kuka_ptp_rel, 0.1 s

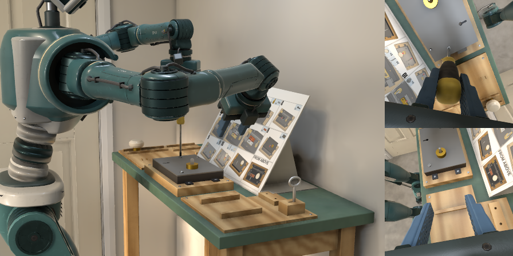R joints 82 77 -80 106 -53 74 114, 409 -259 192, 0 67 -74, 100 1 0, 48. L joints 101 30 -87 106 -79 97 -52, 410 84 218, 1 2 -100, -77 63 1, 29. Torso joints 431. Base. Camera -223 -1514 477, 38 90 -20, 92 -39 0

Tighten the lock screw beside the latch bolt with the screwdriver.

R: PTP_REL {A1 -0.01, A2 0.10, A3 0.01, A4 0.08, A5 0.03, A6 -0.01, A7 -0.03}
L: PTP_REL {A1 1.10, A2 -0.59, A3 0.70, A4 -0.87, A5 1.42, A6 0.87, A7 2.49}
L: GRIP(1.3)
